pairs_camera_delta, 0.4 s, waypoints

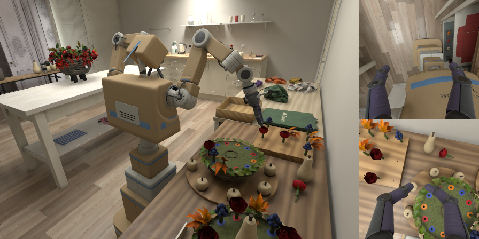R 377 9 935, 40 89 23, -39 40 -83, 24, tips 0 -20 146, 0 20 147. L -164 -260 1384, 4 91 41, 79 23 -57, 126, tips 0 75 146, 0 -74 147. Base. Camera 648, -4 -91 -42

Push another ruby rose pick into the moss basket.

R: position x=+0 y=+1 z=-1 grip=+1 thumb thumb_x=+0 thumb_y=+0 thumb_z=+1 index index_x=+0 index_y=+0 index_z=+0 | L: position x=+0 y=+1 z=-1 | base forward=-93 left=-31 turn_left=+5.4
